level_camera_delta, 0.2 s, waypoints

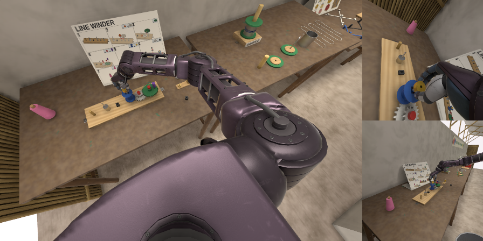R -282 515 402, 0 100 0, -95 0 31, 21, tips 12 23 104, 20 56 105, 5 57 105, -9 36 47, -18 35 43. Base. Head -30 66. Camera 629, 0 91 41, 100 0 0

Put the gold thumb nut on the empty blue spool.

R498503501500500500485t501512497i499493498m500493498r500500500l500500500 B500500500
